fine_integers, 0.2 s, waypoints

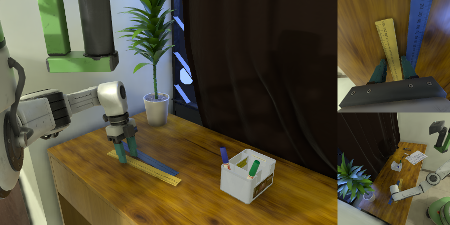R 389 630 20, 17 -13 -98, 61 80 0, 42. Camera 556 -260 579, -2 91 -41, 100 2 -2
38865,63019,2042,9400,27866,-1018,4190

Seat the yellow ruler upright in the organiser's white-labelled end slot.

38850,62938,1506,9415,27868,-1025,4190
